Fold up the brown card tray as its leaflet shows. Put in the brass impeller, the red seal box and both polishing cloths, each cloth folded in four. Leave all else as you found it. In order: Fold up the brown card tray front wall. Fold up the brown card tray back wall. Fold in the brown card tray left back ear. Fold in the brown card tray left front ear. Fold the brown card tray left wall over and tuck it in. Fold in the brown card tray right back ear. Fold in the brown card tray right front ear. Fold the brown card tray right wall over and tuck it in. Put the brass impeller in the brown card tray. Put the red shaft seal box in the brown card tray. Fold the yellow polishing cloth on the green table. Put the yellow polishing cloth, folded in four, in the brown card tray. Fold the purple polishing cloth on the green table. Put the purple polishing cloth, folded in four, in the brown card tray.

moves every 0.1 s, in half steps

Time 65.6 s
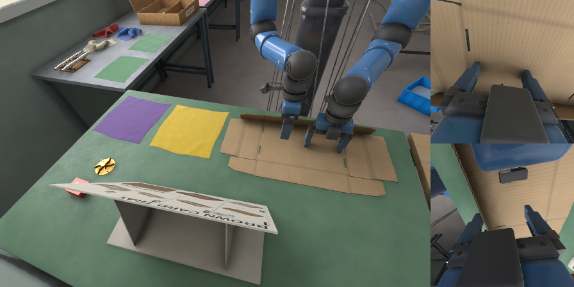C550 R550632376500600500474500404094e537582453 L580644359500600499405500531094e634582418

R511494527
R511496527
R511498527
R507498522
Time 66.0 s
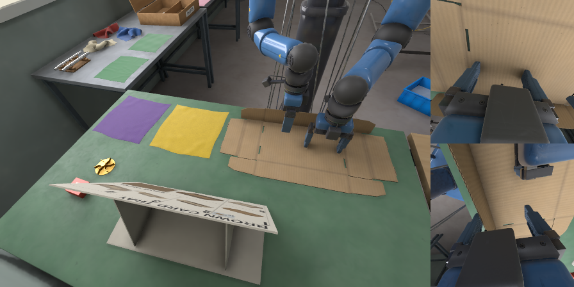C550 R553631382500600500473500404094e536582459 L580644359500600499405500531094e634582418

R505498514
R502502506
hold
hold
hold
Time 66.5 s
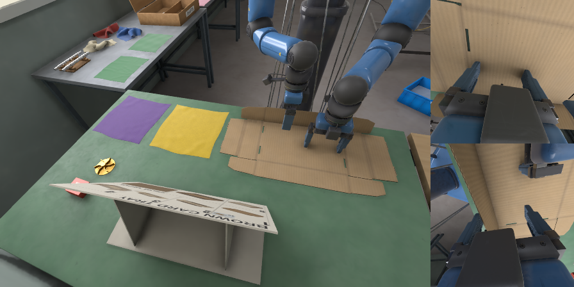C550 R553630384500600500474500404094e536582461 L580644359500600499405500531094e634582418

R501506502
R504512509
R506518515
R506522520
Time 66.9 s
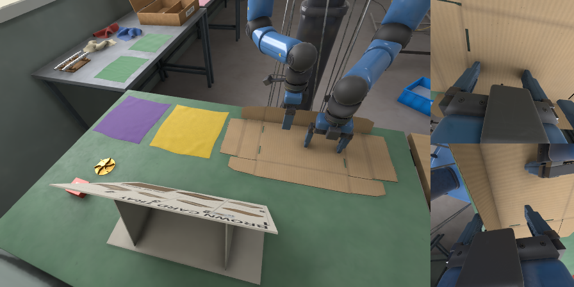C550 R554633387500600500473500404094e535582463 L580644359500600499405500531094e634582418

R506526520
R506528520
R507524517
R505520511
